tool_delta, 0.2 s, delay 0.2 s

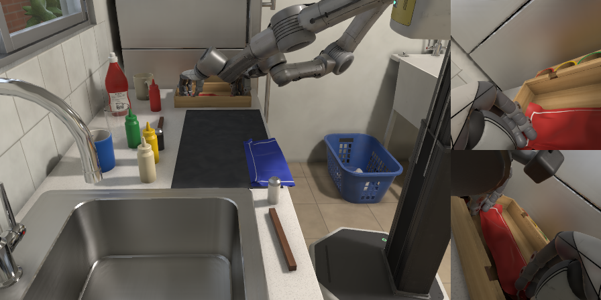R 56 463 1311, -13 98 15, -65 -20 74, 14, tips 16 36 134, 25 66 135, 6 66 136, -11 66 131. L -134 463 1306, -16 97 17, 66 23 -72, 14, tips 16 -36 133, 25 -66 135, 7 -66 135, -11 -66 131. Base. Camera 1400, 0 47 88, 100 0 0

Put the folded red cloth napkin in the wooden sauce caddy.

R500496498500500500502t499498500i500501500m500500499r500500500 L501505498500500500506t499507502i500500500m500500501r500500500 B500500500
